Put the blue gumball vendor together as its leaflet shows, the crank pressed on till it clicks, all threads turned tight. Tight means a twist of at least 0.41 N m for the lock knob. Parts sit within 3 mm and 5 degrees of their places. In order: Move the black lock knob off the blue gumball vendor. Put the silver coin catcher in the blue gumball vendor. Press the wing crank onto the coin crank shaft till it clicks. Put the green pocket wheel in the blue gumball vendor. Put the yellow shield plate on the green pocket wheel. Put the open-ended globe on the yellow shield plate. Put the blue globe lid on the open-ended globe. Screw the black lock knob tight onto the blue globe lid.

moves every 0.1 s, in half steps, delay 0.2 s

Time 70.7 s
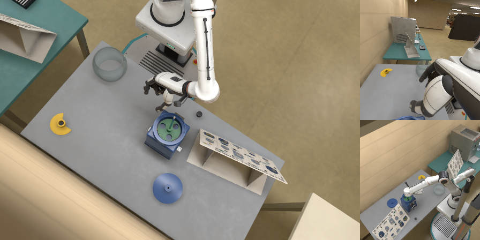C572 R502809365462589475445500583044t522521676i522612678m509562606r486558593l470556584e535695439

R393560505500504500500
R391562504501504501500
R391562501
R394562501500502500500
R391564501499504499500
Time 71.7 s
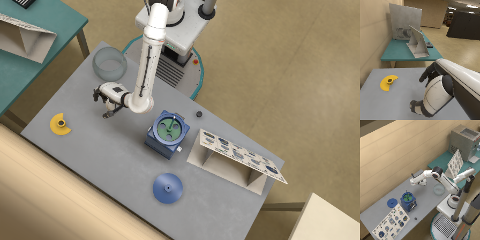C572 R445843364462590478450500586044t521521676i522612678m509562606r486558593l470556584e509712420

R398564497500502500500
R404560496499502501500
R421552499499502501500
R439538500
R466518501
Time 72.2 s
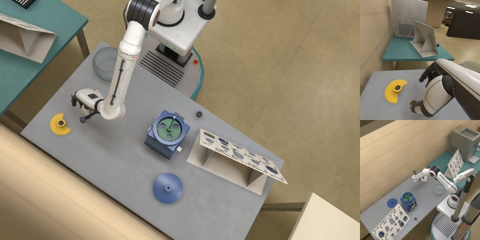C572 R419860363462590480452500588044t521521676i522612678m509562606r486558593l470556584e494729413

hold
hold
hold
hold
hold
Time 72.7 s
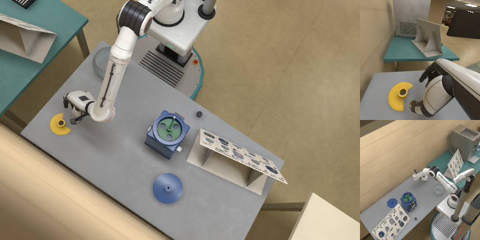C572 R415862363462590479452500587044t521521676i522612678m509562606r486558593l470556584e492732413

R501500501
hold
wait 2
R477512486t500507500i500495500
R457526470500498500500
R451534467i500495500
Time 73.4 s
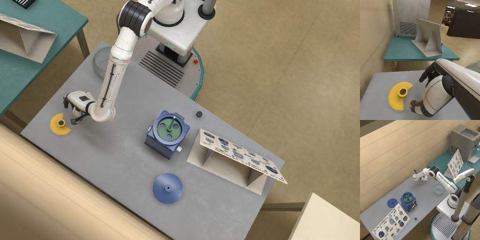C572 R415863362462590479452500588044t521521676i522612678m509562606r486558593l470556584e491734412

R460532473499498501500t500504500i500496500
R468530481t500503500i500496500
R479528488t500503500i500496500
R491518495t500503500i500496500
R499506499t500503500i500496500
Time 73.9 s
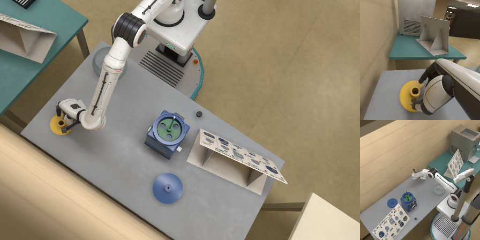C572 R403873354462590479451500587031t522530676i522603678m509562605r486558593l470556584e486748409

Rt500503500i500496500
Rt500503500i500496500
Rt500503500i499496500
R500498503t500503500i499496500
Rt500503500i500496500
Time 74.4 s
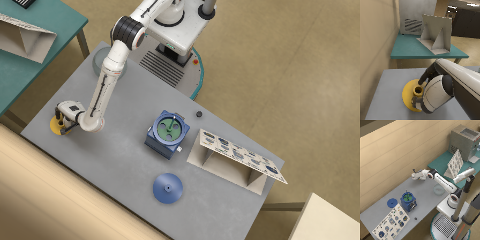C572 R403874354461590478451500587025t521534676i522598678m509562605r486558593l470556584e486749409

Rt500503500i500495500
Rt500503500i500495500
Rt500499500i499500500
Rt500509498i501490497m500500498r500500499l500500499
Rt501521495i503480494m500499495r500500496l500500496
Rt503530491i505472490l501500496
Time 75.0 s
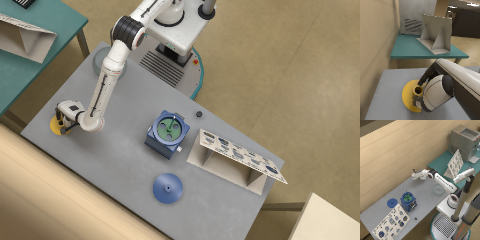C572 R403874354461590478451500587020t522537676i521594678m509562605r486558593l470556584e485749409

Rm500500495r500500496l501501496
Ri504472491m500500495r500500496l501501496
Rr500500496
Rm500500496r500501496l500501497
Rm500500496r500501496l500501497
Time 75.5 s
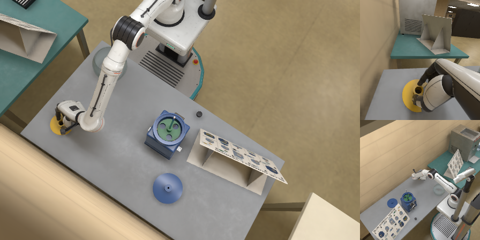C572 R403874354461590478451500587016t522540676i522592678m509562597r486558587l470557578e485749409

hold
R501494501m500500496r499501496l500501497
R501470501
R503440500500498497500m500501497r499502498l500501498
R510420493505490489500
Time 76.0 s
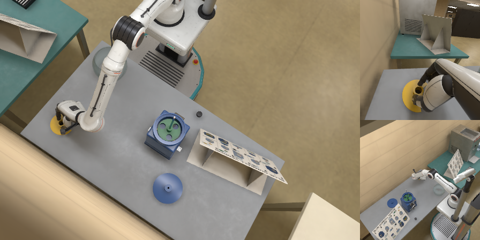C572 R403871354461590478451500587016t522539676i521592678m510562591r486559581l469559573e486747409

R519414485512484481500t502528491m500502499r500502499
R529404478515476476500
R539394474515470470500
R546388472515464467500
R549392469512462467500
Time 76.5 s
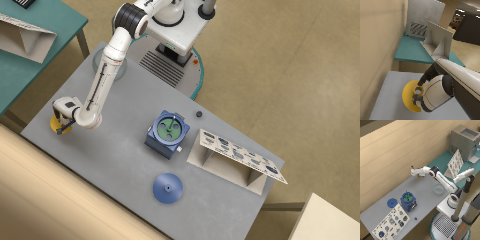C572 R411848350481597482436502577017t522540676i521592678m510564589r486561580l469559572e489730415

R553390468509458467500
R554392469506456467500
R559392470504452467500
R562392470502450469500
R566400472501448470500
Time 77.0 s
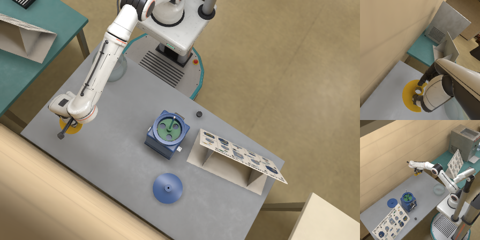C572 R425822342512599489415516551017t522540676i521592678m510564589r486561580l469559572e495715423

R569400469498444470500
R570406473497442472500
R570412476494442475500
R572418474491440478500
R572424477491440480500
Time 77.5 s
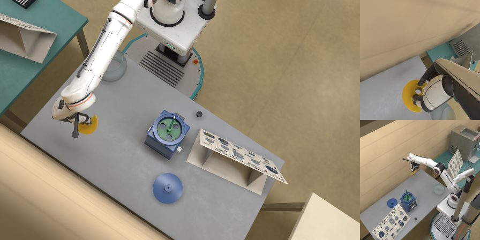C572 R445796335538592503408538505017t522540676i521592678m510564589r486561580l469559572e499708429

R572430480491440480500
R573436481490440482500
R573442484488442483500
R573446487487440485500
R573450490486440486500
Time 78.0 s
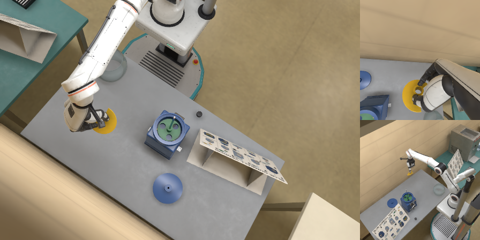C572 R465777330546586521427550453017t522540676i521592678m510564589r486561580l469559572e502705430

R575456491486440486500
R575462494486442486500
R576466495486440486500
R575470500486440486500
R575476503484440485500
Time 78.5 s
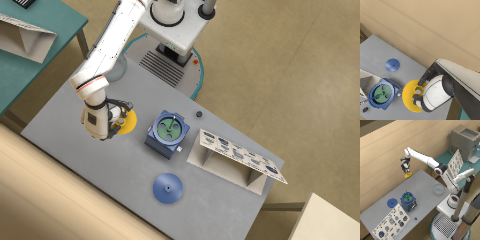C572 R485765328539585535470548417017t522540676i521592678m510564589r486561580l469559572e505704430

R575482505483442486500
R574488510483444486500
R577494512483444483500
R578500514483442481500
R575506520483444481500
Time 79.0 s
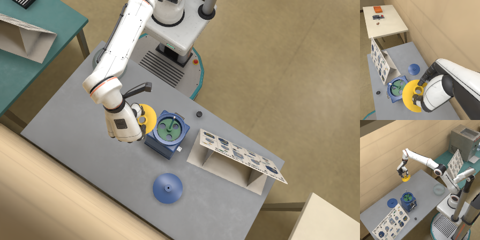C572 R507760329525588541531533411017t522540676i521592678m510564589r486561580l469559572e509704430

R577514524483444478500
R576520525482446475500
R571526527482450475500
R561528526487460476500
R543522522491472480500
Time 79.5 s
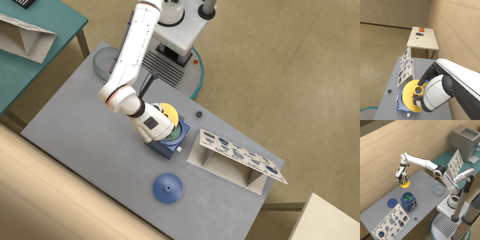C572 R527765334521591537576509436017t522540676i521592678m510564589r486561580l469559572e512704428

R523514514495486487500
R507504507500496494500
hold
hold
hold
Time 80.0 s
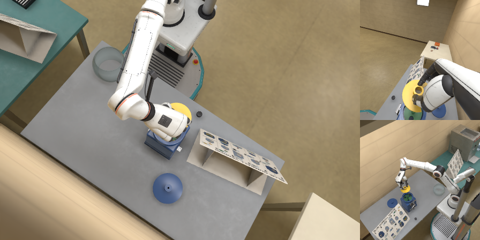C572 R533768337524590536584499446017t522540676i521592678m510564589r486561580l469559572e513704427

Rt501527492i505471490
R499498504
hold
hold
hold
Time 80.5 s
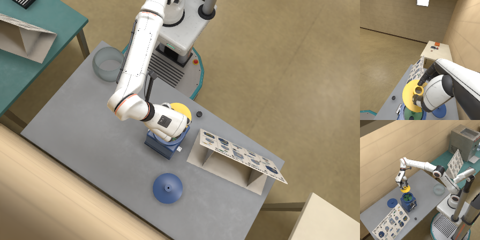C572 R533769337524590536584499446017t521540676i522592678m510564589r486561580l469559572e513704427

R493512507
R487530510501502499500
R489544509
R496552504
R500564503
R500574503
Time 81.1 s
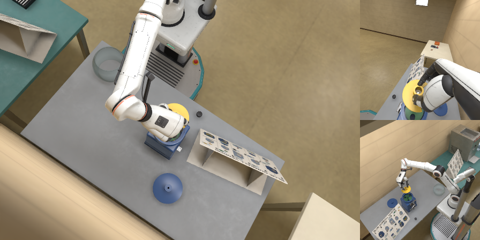C572 R532777338525589537584499445017t521540676i522592678m510564589r486561580l469559572e511705427

R499582504
R499590504
R499590504
R499584504
R499566504
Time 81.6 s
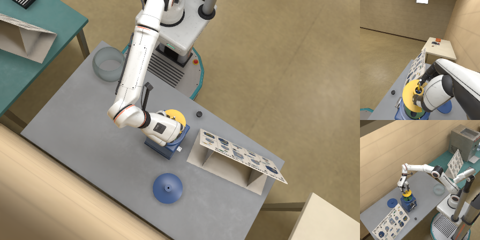C572 R532798338525589537584499446017t521540676i522592678m510564589r486561580l469559572e510710422

R499548504
R499522501
R500506503
hold
R500496503497500500500
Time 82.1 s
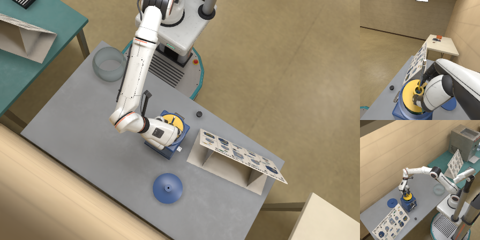C572 R532812338525589537584499445017t521540676i522592678m510564589r486561580l469559572e509714419

Rt503528492
hold
hold
R500500503
hold
R500502503
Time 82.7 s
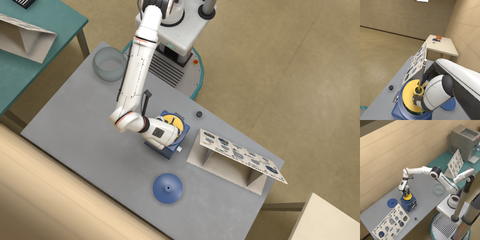C572 R532812338525590536584498445017t521540676i522592678m510564589r486561580l469559572e509713419

R497504503
R497508503
R499508501
R500512503
R500514503
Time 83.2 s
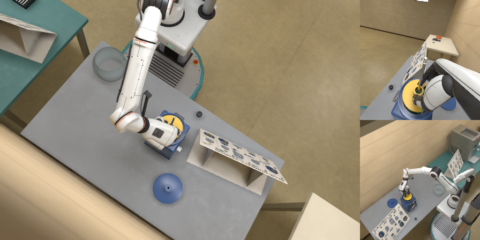C572 R531814338525590536584498445017t521540676i522592678m510564589r486561580l469559572e509714418

hold
hold
hold
R499498504
R499500504
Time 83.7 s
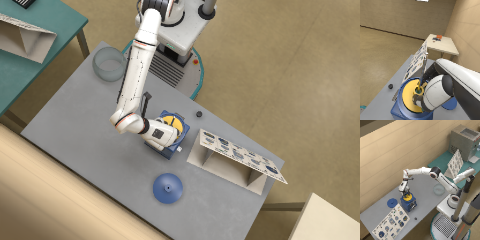C572 R532816338525590536584498445017t521540676i522592678m510564589r486561580l469559572e509715418

R500506503
R500512503
R500516503t504528491
R499514501
hold
R500500503500502500500
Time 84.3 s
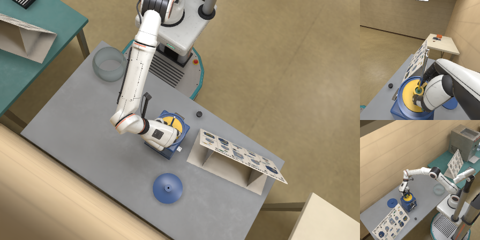C572 R532820338525590536584499445017t521540676i522592678m510564589r486561580l469559572e509716417

hold
hold
R499508504
R499518504
R499514504
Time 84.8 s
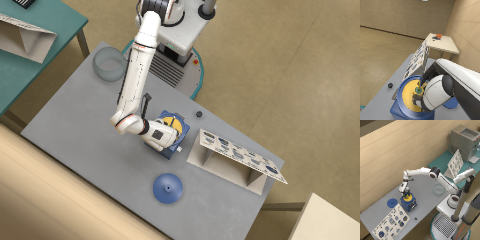C572 R532821338526590536583499445017t522540676i522592678m510564589r486561580l469559572e509717417

hold
hold
Rt502521494i503478493
R497498503t501507498i501493498
Rt500499500i500501500
Rt500499500i500501500
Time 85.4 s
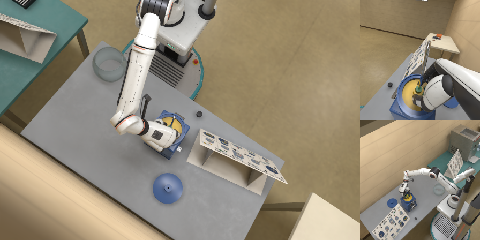C572 R532823338526590536583498445017t522540676i521592678m510564589r486561580l469559572e508717416

R500498503t500498500i500501500
Rt500498500i500502500
Rt500495500i500506500m500499502r500499502l500499502
Rt499491500i500510500m500499508r500498506
Rt499493500i500507500m499497510r500498505l501497507
Rm499498510r500498509l501498505
